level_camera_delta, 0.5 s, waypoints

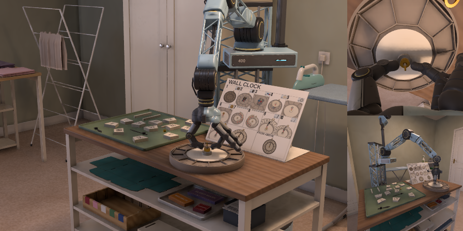R 133 653 1917, 4 100 -1, 97 -4 -23, 26, tips 0 -26 158, 30 125 157, 0 23 160, -30 125 157. Base. Camera 708, 0 26 97, 100 0 0

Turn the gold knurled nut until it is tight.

R500501501500398499493t500505500i500500501m500495500r500500500
